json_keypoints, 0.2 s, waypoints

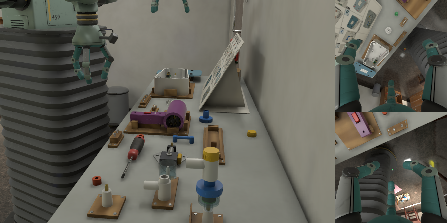R 372 -162 185, 2 0 -100, -47 -88 -1, 60, tips 0 -38 147, 33 19 147, -33 19 146. L 382 245 373, 0 0 -100, 0 -100 0, 142, tips 0 82 147, 71 -41 147, -71 -41 147. Base. Camera 1079 -902 396, -49 82 -31, 86 51 1
{"right": {"points": [370.0, -161.7, 304.6, 390.6, -126.3, 184.9, 353.3, -196.8, 184.2], "thumb": [0.0, -37.9, 146.6], "index": [32.9, 19.1, 146.9], "middle": [-32.7, 19.0, 146.4]}, "left": {"points": [382.1, 245.5, 492.7, 381.8, 164.2, 372.9, 381.7, 326.3, 372.5], "thumb": [0.0, 82.0, 146.6], "index": [71.1, -41.0, 146.5], "middle": [-71.1, -41.0, 146.5]}, "base": [0.0, 0.0, 0.000]}

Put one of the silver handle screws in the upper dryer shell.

{"right": {"points": [370.4, -162.4, 304.5, 390.9, -126.8, 185.0, 353.6, -197.2, 184.2], "thumb": [0.0, -38.4, 147.1], "index": [32.8, 19.0, 147.0], "middle": [-32.6, 18.9, 146.4]}, "left": {"points": [382.1, 244.8, 492.9, 382.0, 163.6, 372.9, 381.9, 325.7, 372.8]}, "base": [-1.5, 31.7, -0.095]}
